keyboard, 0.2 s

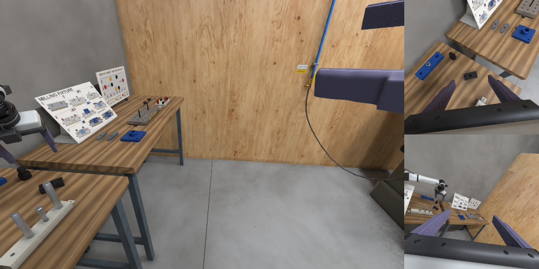R 156 3 196, -67 7 74, 65 -42 63, 128. L -555 324 477, -28 88 39, 81 0 58, 98. Base. Head 5 28. Camera 1398, 0 47 88, 100 0 0

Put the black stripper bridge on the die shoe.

L> a15 f40 w13 q2
